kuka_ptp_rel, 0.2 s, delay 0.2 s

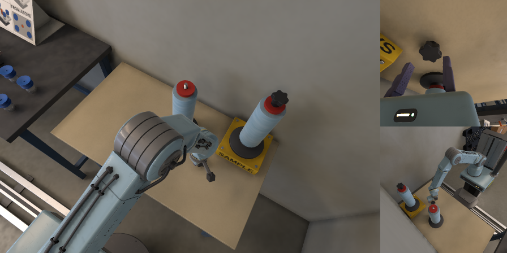R joints 9 56 -4 97 -2 32 -94, 586 -107 816, 0 0 -100, -93 36 0, 62. Torso joints 571. Camera 304 -171 1648, 43 18 -88, 50 -86 7

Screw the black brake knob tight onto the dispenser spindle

PTP_REL {A1 0.08, A2 2.31, A3 0.26, A4 -1.25, A5 0.26, A6 -1.26, A7 0.54}
